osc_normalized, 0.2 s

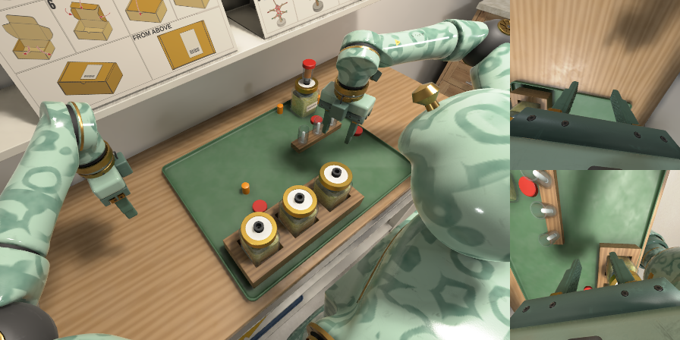R 423 -189 165, 0 1 -100, -96 -27 0, 52. L 551 319 180, 0 1 -100, 100 -1 0, 60. Base. Camera 135 260 662, 51 -34 -79, -59 -80 -4

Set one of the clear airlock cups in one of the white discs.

[0.208, -0.149, -0.069, 0.004, -0.002, 0.207, 0.05, 0.000, 0.000, 0.000, 0.000, 0.000, 0.000, -0.09, 0.000, 0.000, 0.000]
